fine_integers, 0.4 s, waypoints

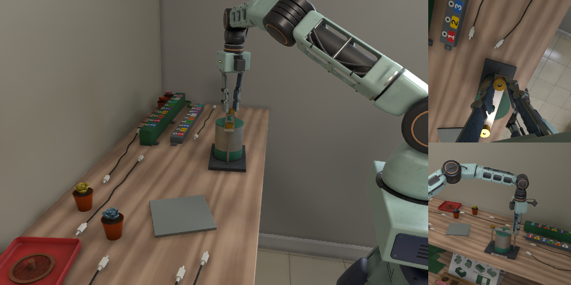R 522 -401 1021, 0 1 -100, -72 -69 -1, 27. Base. Camera 267 733 1391, 24 -88 -40, -96 -28 3
52224,-40089,102145,-28805,12278,113,2679,0,0,0

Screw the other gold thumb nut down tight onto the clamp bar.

52238,-40119,102189,-28923,12083,9,3891,4,28,-3
